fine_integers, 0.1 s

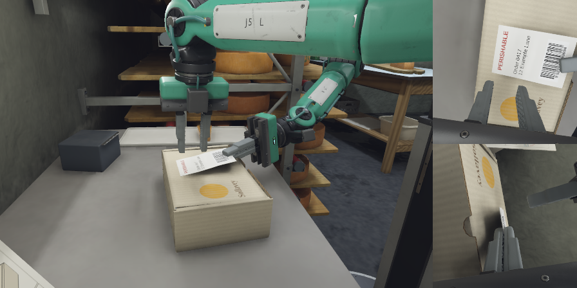R 481 -45 101, 93 33 -14, 16 -1 99, 0. L 567 -3 146, 2 -8 -100, -100 2 -2, 30. Base. Camera 656 484 337, -25 -90 -36, -97 26 1
48106,-4451,10129,11738,15573,14097,23,56739,-287,14618,21642,-22153,1176,2981,0,0,0

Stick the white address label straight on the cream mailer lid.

47965,-4468,9904,11814,15688,13979,23,57216,-3575,12478,21954,-22462,78,2982,4,5,-3
